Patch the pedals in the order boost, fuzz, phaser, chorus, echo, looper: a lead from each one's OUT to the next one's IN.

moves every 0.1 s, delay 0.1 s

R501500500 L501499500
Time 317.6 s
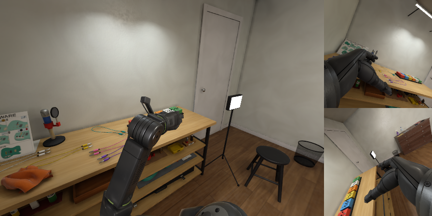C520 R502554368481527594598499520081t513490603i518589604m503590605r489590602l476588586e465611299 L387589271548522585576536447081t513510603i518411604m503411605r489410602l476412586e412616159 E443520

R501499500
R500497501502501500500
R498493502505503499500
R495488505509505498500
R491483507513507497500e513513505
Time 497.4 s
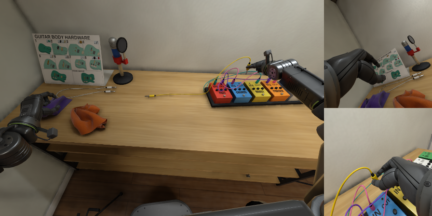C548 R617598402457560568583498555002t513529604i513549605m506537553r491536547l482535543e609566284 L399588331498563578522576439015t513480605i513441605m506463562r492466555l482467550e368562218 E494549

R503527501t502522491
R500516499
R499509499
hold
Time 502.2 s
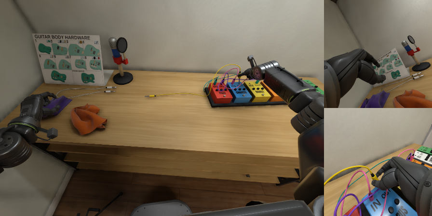C549 R613612404465576554585502552003t513528604i513549605m506537553r491536547l482535543e601569293 L399588331498563578522576439015t513480605i513441605m506463562r492466555l482467550e368562218 E494549

R502506496
hold
R501502497
R501500496
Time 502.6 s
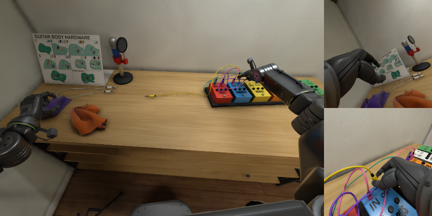C548 R613614404464575555585502552003t513528604i513549605m506537553r491536547l482535543e601570293 L399588331498563578522576439015t513480605i513441605m506463562r492466555l482467550e368562218 E494549

R502499495
R503499494
R504499493
R504500492
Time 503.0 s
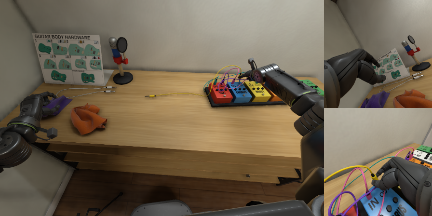C548 R614613403465575555585501552003t513528604i513549605m506537553r491536547l482535543e602570292 L399588331498563578522576439015t513480605i513441605m506463562r492466555l482467550e368562218 E494549

R505500492
R504501493
R503499494
R502498495
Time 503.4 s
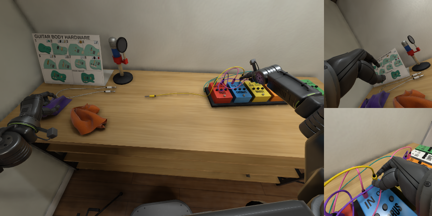C549 R615614401465575555585502552003t512528604i513549605m506537553r491536547l482535543e604569290 L399588331497563578522576439015t513480605i513441605m506463562r492466555l482467550e368562218 E494549

hold
R500499498
hold
hold
hold
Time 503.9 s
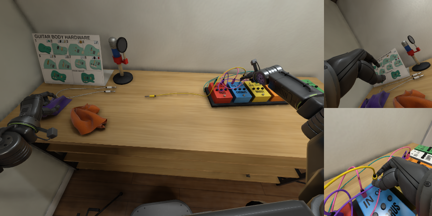C548 R616614400465575555585502552003t512528604i513549605m506537553r491536547l482535543e605569289 L399588331498563578522576439015t513480605i513441605m506463562r492466555l482467550e368562218 E494549

R500500499t502514495i503484494
R500502499t503524490i505476488m500500501
R499504499t504529486i506471484
R499505499
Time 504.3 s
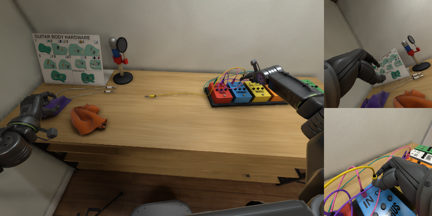C548 R616614400465575555585502552002t512528604i514549605m506537553r491536547l482535543e605569289 L399588331498563578522576439015t513480605i513441605m506463562r492466555l482467550e368562218 E494549

R499506499
R500507498m500501499
R500508499
R500509499
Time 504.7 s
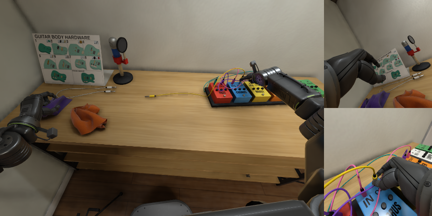C548 R616616400464575556585502552001t512529604i513549605m506537553r491536547l482535543e604570289 L399588331498563578522576439015t513480605i513441605m506463562r492466555l482467550e368562218 E494549

Rt504529486i506470484
hold
hold
hold
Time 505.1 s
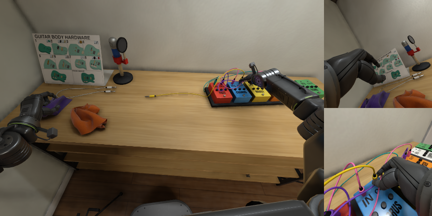C548 R616617400464575556585502552002t512529604i514549606m506538552r491536547l482535543e604571290 L399588331498563578522576439015t513480605i513441605m506463562r492466555l482467550e368562219 E494549

hold
Rt504529486i506469483
Rt504526488i505473485m500499501l500500501
R499501499t502513495i502486494m500499504r500498502
Rt501499500i500501499m500499505r500499505l501498504
